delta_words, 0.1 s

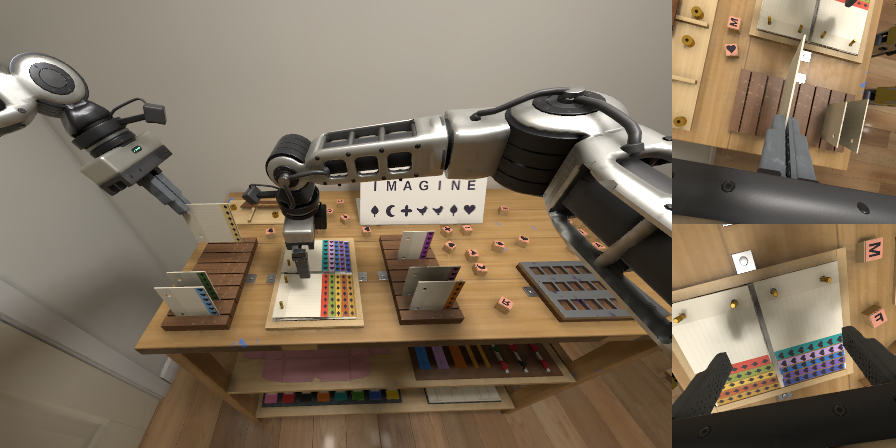R -62 345 328, -1 99 15, -3 -15 99, 110. L -288 244 340, 41 91 1, 3 0 -100, 1. Base. Head -2 40. Camera 430, 0 65 76, 100 0 0

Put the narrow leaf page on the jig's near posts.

R right 14 up 23 near 40 tipaway 8 L right 30 up 30 near 1 tipnear 4 close 1 B500500500
